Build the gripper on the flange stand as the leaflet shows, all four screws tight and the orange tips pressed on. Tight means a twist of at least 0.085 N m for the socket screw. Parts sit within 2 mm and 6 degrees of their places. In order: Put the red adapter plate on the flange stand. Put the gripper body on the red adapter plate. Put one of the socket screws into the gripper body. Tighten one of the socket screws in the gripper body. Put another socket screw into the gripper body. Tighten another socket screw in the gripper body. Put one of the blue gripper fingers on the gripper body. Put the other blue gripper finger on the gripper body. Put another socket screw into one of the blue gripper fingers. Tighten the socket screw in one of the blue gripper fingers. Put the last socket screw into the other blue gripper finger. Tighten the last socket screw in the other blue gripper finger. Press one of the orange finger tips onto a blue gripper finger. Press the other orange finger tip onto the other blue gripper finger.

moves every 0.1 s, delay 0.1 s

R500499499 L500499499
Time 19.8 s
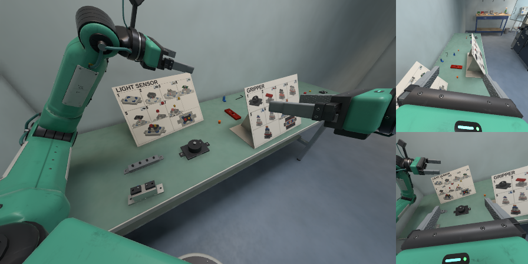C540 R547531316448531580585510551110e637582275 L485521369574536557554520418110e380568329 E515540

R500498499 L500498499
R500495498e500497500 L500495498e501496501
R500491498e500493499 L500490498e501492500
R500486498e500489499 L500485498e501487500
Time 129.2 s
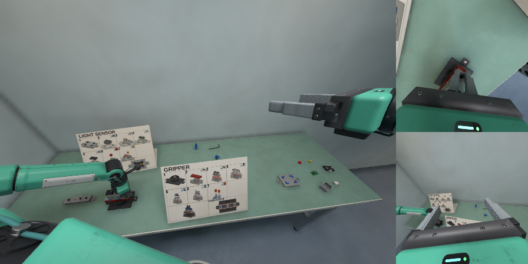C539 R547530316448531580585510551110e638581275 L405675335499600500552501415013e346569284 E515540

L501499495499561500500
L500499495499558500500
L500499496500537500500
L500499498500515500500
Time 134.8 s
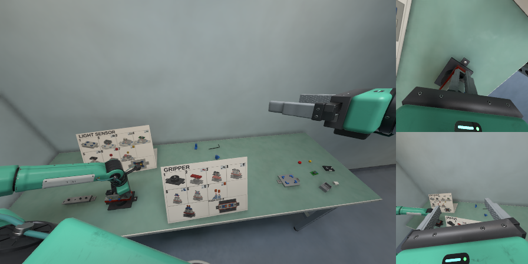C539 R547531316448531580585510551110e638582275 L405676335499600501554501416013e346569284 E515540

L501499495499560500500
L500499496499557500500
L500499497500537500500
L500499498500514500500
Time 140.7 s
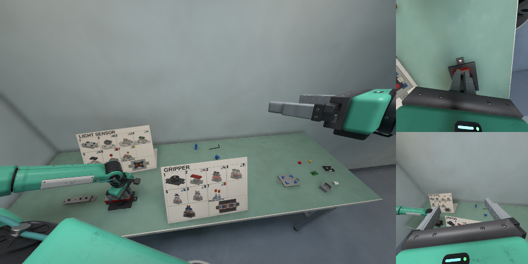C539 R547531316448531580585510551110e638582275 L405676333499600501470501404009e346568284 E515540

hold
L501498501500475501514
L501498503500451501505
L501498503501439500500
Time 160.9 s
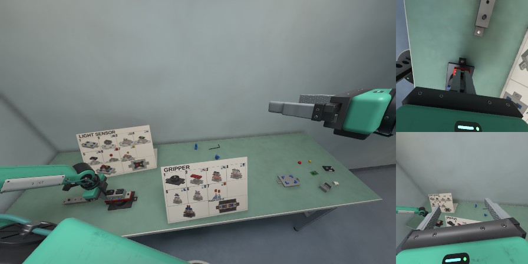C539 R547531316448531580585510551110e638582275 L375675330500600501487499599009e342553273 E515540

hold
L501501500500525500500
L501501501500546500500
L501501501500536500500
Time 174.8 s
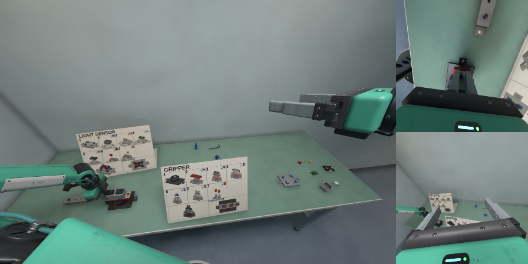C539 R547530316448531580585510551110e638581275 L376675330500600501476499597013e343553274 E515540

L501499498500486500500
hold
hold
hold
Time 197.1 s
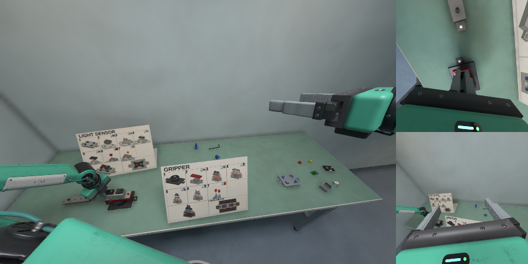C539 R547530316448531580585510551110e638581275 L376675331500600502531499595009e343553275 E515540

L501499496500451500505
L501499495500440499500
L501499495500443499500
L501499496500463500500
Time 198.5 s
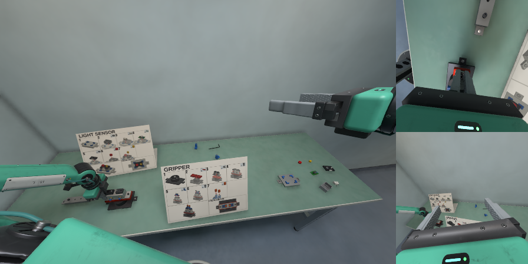C539 R547530316448531580585510551110e638581275 L376675330500600501499499600009e343552275 E515540

hold
hold
L501499499500500500500
hold
hold
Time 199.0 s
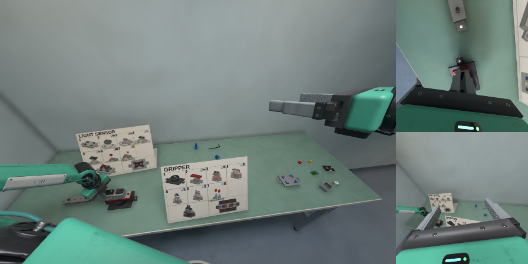C539 R547530316448531580585510551110e638581275 L376675331500600501532499595009e343553275 E515540

L501499498500475500515
L501499496500450500505e499502498
L501499495500439500500e498502496
L501498496500443500500
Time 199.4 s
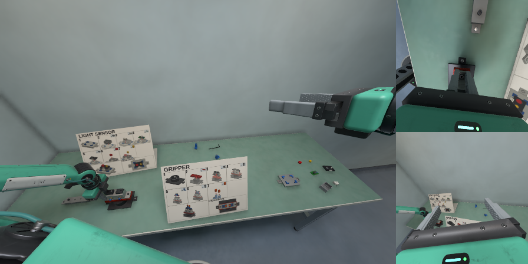C539 R547530316448531580585510551110e638581275 L376675330500600501486499599014e343553275 E515540

L501499497500463500500
L501499497500485500500
hold
hold
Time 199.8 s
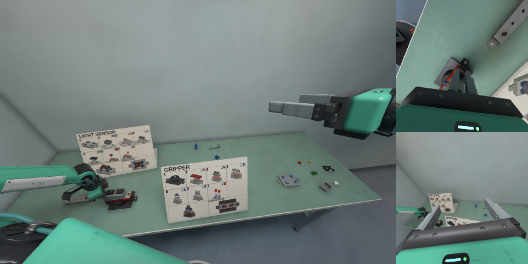C539 R547531316448531580585510551110e638582275 L376675329500600501445499583013e343553274 E515540

hold
hold
L500499501500525500486
L500499502500550500500
L500499502501561500500
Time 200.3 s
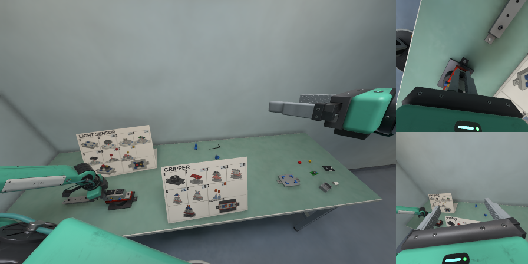C539 R547531316448531580585510551110e638582275 L376675330500600501466499594009e343553274 E515540

L501499502501558500500
L501499501500537501500
L501499500500514501500
hold
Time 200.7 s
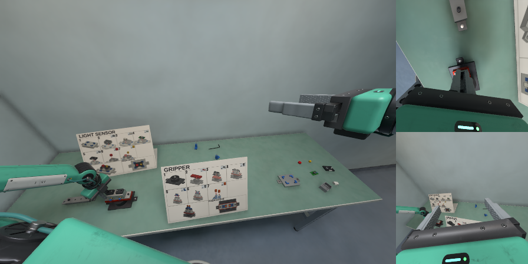C539 R547531316448531580585510551110e638582275 L376675331500600501531499595008e343554275 E515540

hold
L500499498500475500514
L500499496500450499505
L501499495501439499500
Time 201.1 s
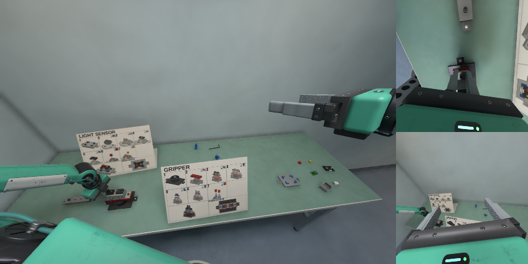C539 R547531316448531580585510551110e638582275 L376675331500600501508499600022e343554275 E515540

L502499495500443500500
L501499496500463500500
L501498498500486500500
hold
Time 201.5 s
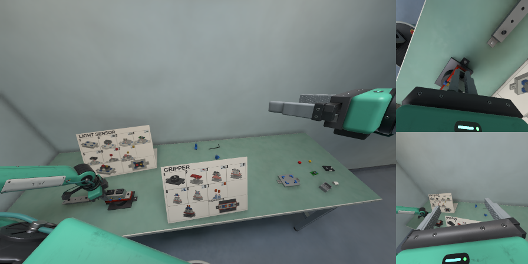C539 R547531316448531580585510551110e638582275 L376675329500600502446499584013e343553274 E515540

hold
hold
L501499499
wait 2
L500499501500524500487
L500499502500549501500
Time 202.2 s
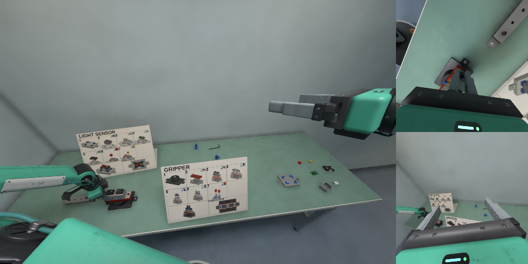C539 R547531316448531580585510551110e638582275 L376675329500600502446499584013e343553274 E515540

L500499502500561501500
L501499502500558500500
L501499501500537500500
hold
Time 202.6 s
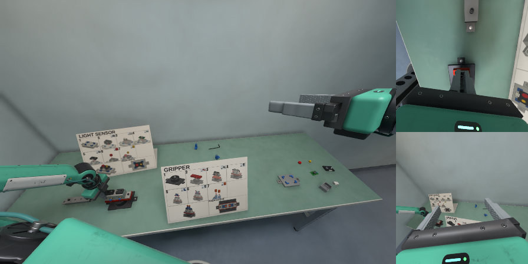C539 R547531316448531580585510551110e638582275 L376675331500600501519499598008e343553275 E515540

L501499499501502500500
hold
hold
L501499498500475500514
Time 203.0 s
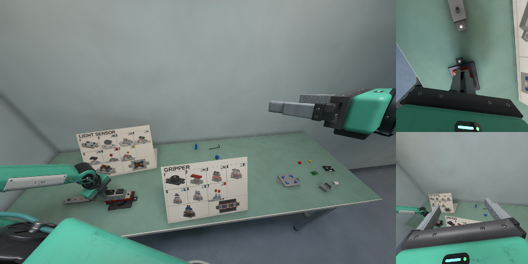C539 R547531316448531580585510551110e638582275 L376675331500600502531498595008e343553275 E515540

L501499496500450500505
L501499495500440500500
L501499495500443500500
L501499497500463500500
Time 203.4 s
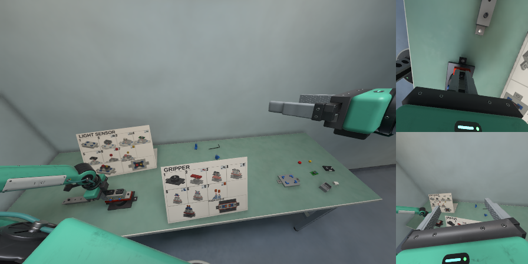C539 R547531316448531580585510551110e638582275 L376675330500600501476499597013e343553274 E515540

L501499498500486500500
hold
hold
L500499501500525500486
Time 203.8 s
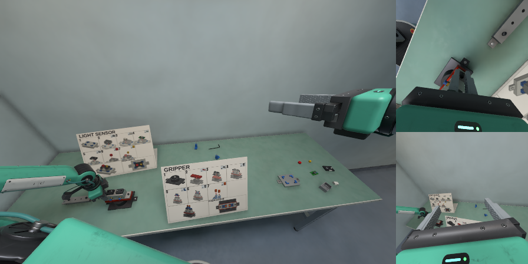C539 R547531316448531580585510551110e638582275 L376675330500600501445499584013e343553275 E515540

L500499502500550500500
L500499502500561500500
L501499502501557500500
L501499501501537500500
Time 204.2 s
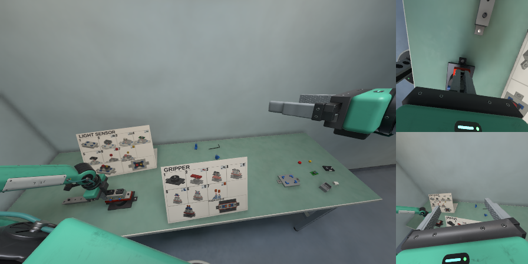C539 R547531316448531580585510551110e638582275 L376675330500600501499499600009e343553275 E515540

hold
hold
L501498499500500500500
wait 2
L500498497501475500514
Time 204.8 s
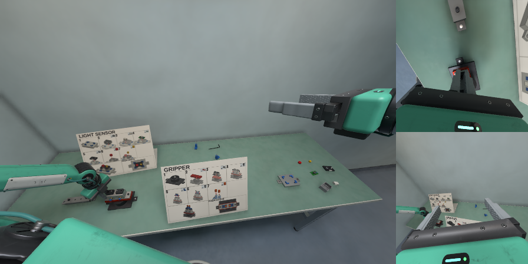C539 R547531316448531580585510551110e638582275 L376675331500600501531499595009e343553275 E515540

L500498496500450500505
L501499495500439500500
L502500496500443500500
L501499496500463500500
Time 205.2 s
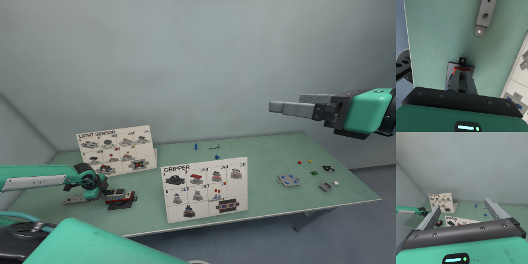C539 R547531316448531580585510551110e638582275 L376675330500600502476498597014e343553275 E515540

hold
L501499499
L501499499500500500500
hold
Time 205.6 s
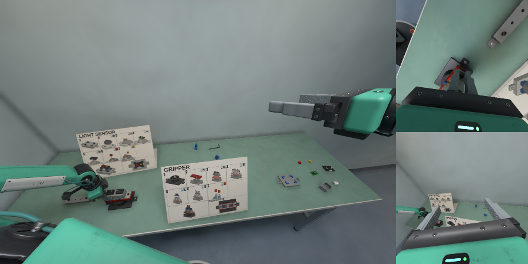C539 R547531316448531580585510551110e638582275 L376675330500600502446499584014e343552275 E515540

L501499499500504500486
L500499500500525500500
L501499502500548500500
L501499503500559500500
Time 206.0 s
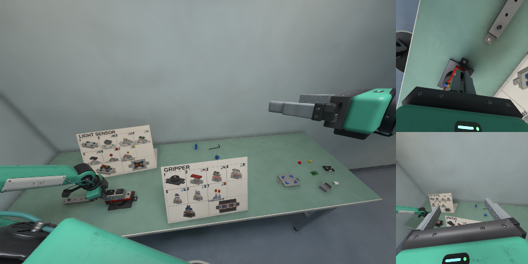C539 R547531316448531580585510551110e638582275 L376675330500600501467499594009e343552275 E515540

L501499502500557500500
L501499501501537500500
hold
hold
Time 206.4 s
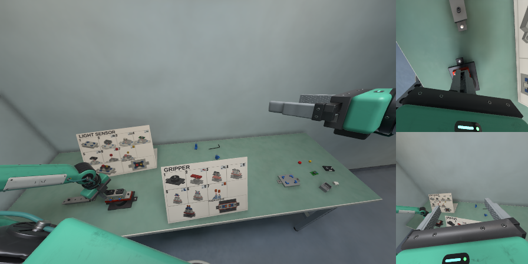C539 R547531316448531580585510551110e638582275 L376675331500600501531499595008e343553275 E515540

L501499499500500500500
hold
hold
L501499497500475500515e499503498
L501499496500450500505
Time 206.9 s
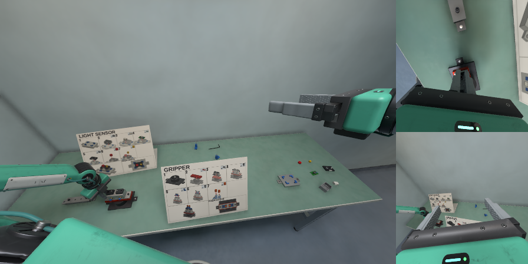C539 R547531316448531580585510551110e638582275 L376675331500600501531499595008e343553275 E515540

L501498496500440500500
L501499495500443500500
L501499496500463500500
L501499498500485500500
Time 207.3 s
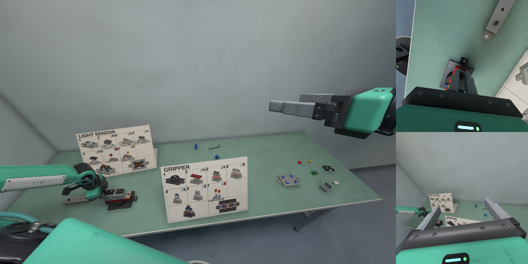C539 R547530316448531580585510551110e638581275 L376675330500600501457499590013e343553274 E515540

hold
hold
hold
hold
L500499500500525500486
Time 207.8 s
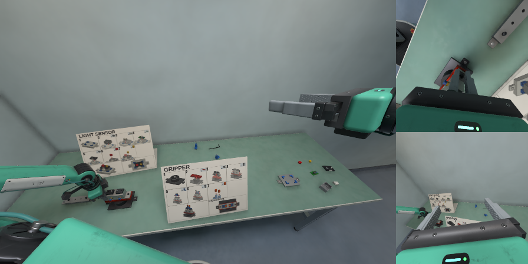C539 R547530316448531580585510551110e638581275 L376675330500600501445499584014e343553274 E515540

L500499502501550500500
L500499502500561500500
L501499502500558501500
L501499501501537501500
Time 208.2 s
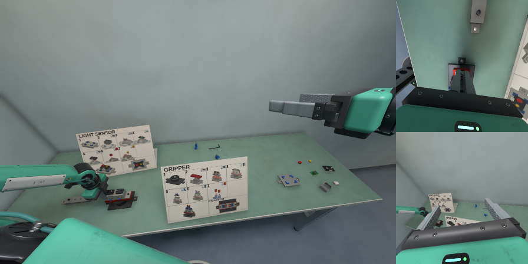C539 R547530316448531580585510551110e638581275 L376675331500600501510499600008e343553274 E515540

L501499500501515500500
hold
hold
L500499497500475500514
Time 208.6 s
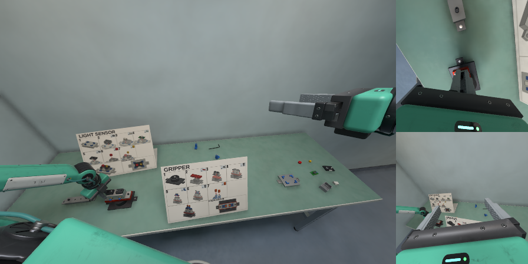C539 R547530316448531580585510551110e638581275 L376675331500600501532499595008e343553275 E515540

L500499496500450500505
L501499495500439500500
L502498496500442500500
L502498497500463500500
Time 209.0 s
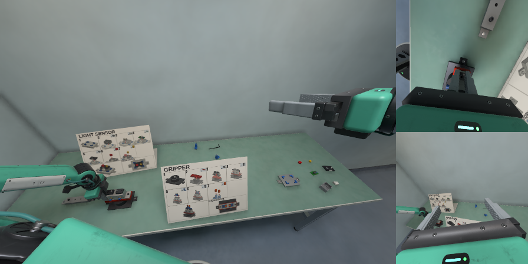C539 R547530316448531580585510551110e638581275 L376675330500600501466499594013e343553275 E515540

L501499498500486500500
hold
L501499499
hold
hold
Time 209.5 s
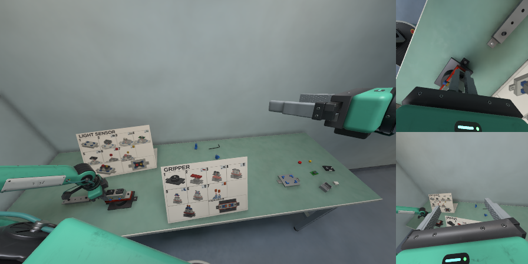C539 R547530316448531580585510551110e638581275 L376675329500600501446499584013e343552274 E515540

L500499500501524500487
L500499502501549500500
L500499502500561500500
L501499502500557501500
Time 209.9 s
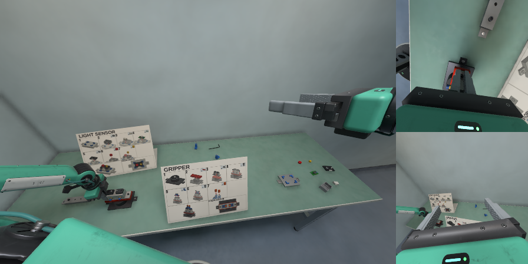C539 R547530316448531580585510551110e638581275 L376675330500600502488498599008e343552275 E515540

L501498501500537501500
hold
hold
hold
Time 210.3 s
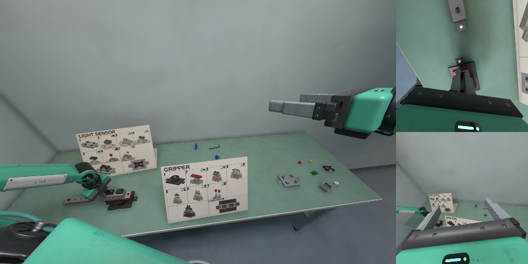C539 R547530316448531580585510551110e638581275 L376675331500600501531499595008e343553275 E515540

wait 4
L500498497500476500514
L500498495500451499505
L500498494500440499500
L501499495500443500500
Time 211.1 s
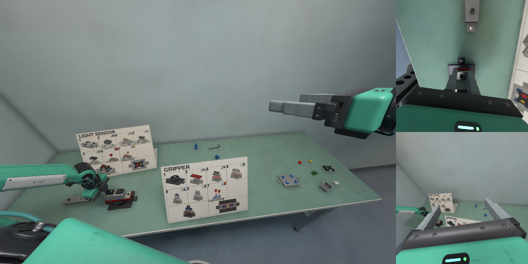C539 R547530316448531580585510551110e638581275 L376675330500600501498499600021e343552275 E515540

L501499497500463500500
hold
L501499499500498500500
hold
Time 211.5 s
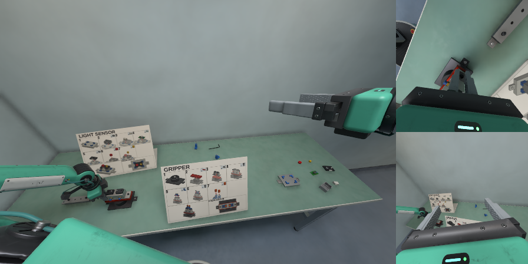C539 R547530316448531580585510551110e638581275 L376675329500600501446499584013e343552274 E515540

hold
hold
L500499500500524500486e498504497
L500499502500549501500
L500498503501560501500
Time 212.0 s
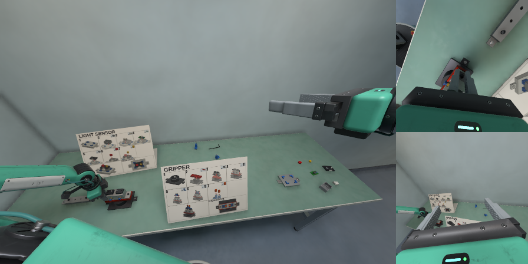C539 R547530316448531580585510551110e638582275 L376675329500600501457499590013e343552274 E515540

L501499502500557500500
L502499501500537500500
hold
L501499499501503500500
